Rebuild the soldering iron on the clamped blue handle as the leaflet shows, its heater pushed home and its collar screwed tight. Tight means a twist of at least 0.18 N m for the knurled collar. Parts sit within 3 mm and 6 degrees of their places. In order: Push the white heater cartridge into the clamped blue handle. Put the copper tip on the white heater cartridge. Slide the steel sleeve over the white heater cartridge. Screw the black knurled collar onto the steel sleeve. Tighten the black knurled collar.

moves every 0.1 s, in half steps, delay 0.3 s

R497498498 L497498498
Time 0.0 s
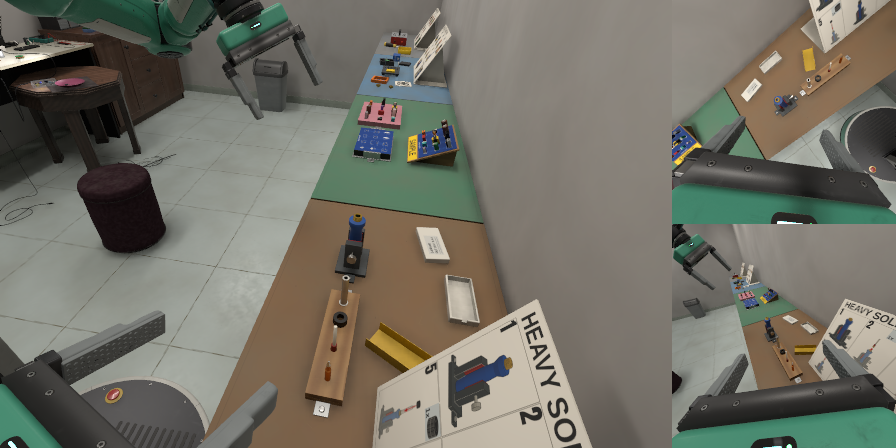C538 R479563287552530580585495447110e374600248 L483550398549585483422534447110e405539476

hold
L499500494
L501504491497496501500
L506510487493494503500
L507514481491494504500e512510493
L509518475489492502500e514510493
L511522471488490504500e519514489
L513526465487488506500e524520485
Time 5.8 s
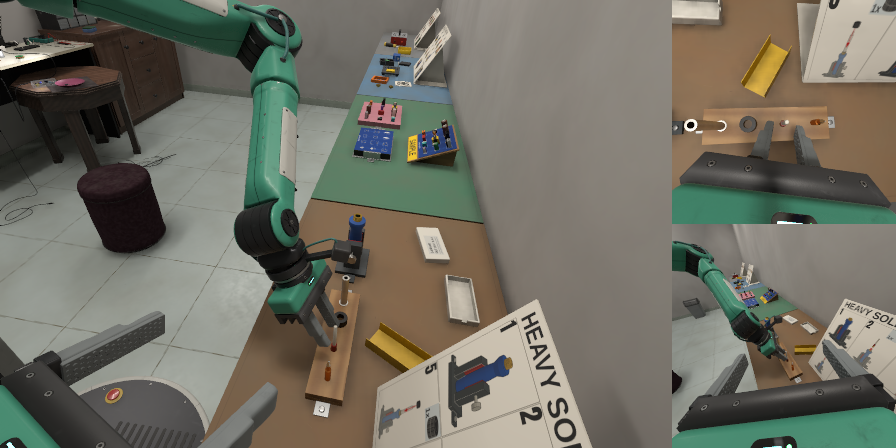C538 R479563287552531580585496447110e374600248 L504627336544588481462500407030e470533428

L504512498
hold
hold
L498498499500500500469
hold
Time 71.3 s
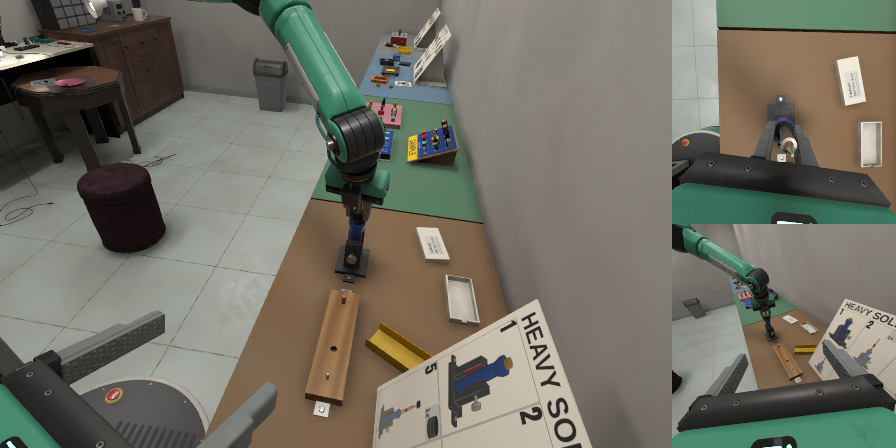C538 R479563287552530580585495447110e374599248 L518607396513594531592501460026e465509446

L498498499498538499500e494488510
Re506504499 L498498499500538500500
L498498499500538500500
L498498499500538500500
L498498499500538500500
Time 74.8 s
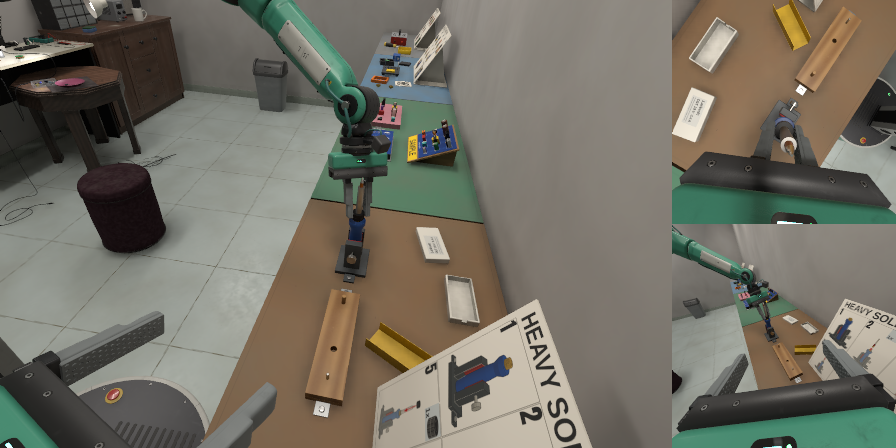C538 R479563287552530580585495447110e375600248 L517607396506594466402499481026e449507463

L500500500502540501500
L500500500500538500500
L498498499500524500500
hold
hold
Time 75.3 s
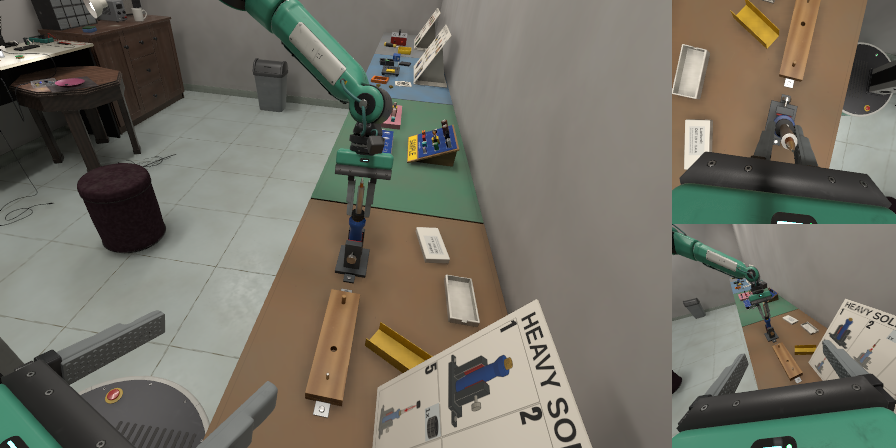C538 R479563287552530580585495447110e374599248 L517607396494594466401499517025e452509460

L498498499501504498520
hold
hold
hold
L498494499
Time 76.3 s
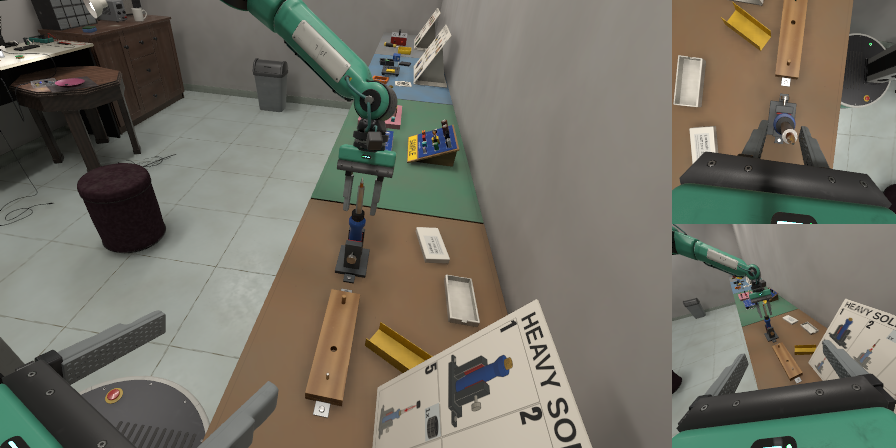C538 R479563287552531580585496447110e374599248 L518604397492594466403500524045e453509459

L482402529
L454430516
L435460501
L439482494
L458490495
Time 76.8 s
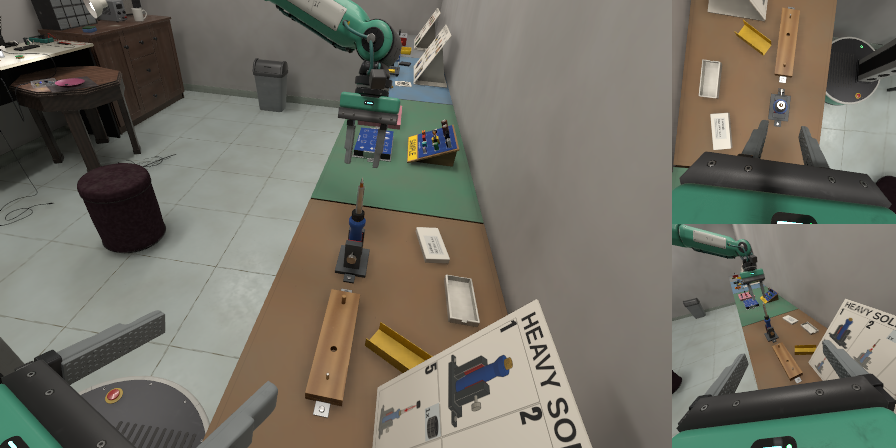C538 R479563287552530580585495447110e374599248 L516580406492594467403501524045e444500467

L479496496
L492498497
hold
hold
hold
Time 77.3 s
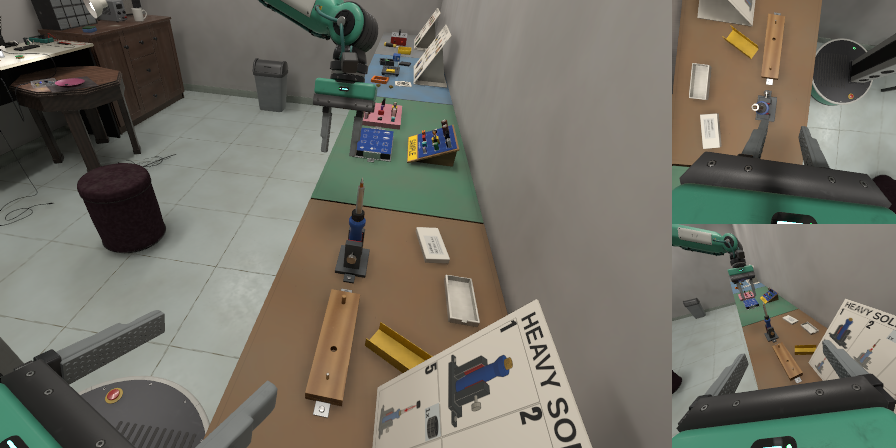C538 R479563287552531580585495447110e374599248 L505577405492594467403500524045e435499473

hold
hold
hold
hold
hold
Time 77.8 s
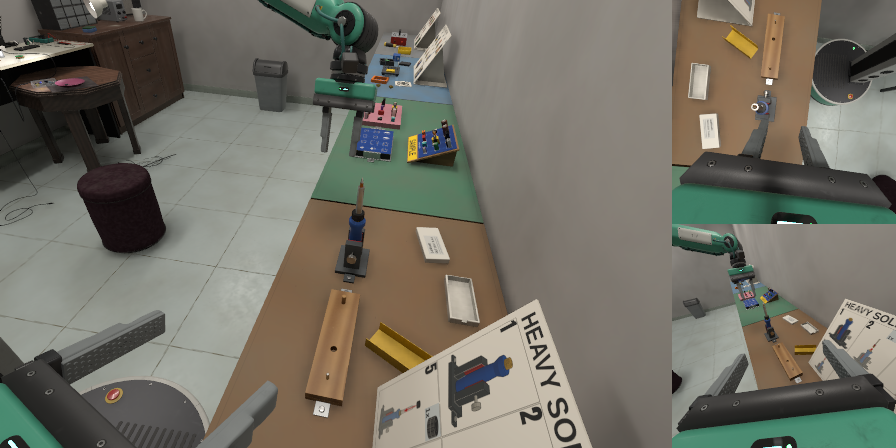C538 R479563287552531580585495447110e374599248 L505577405492594467403500524045e434499473

hold
hold
hold
hold
hold
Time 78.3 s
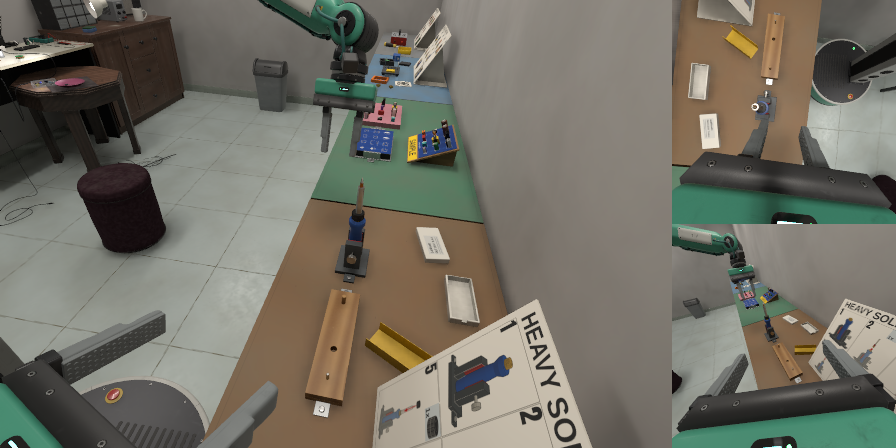C538 R479563287552531580585495447110e374599248 L505577405492594467403500524045e434499473

done
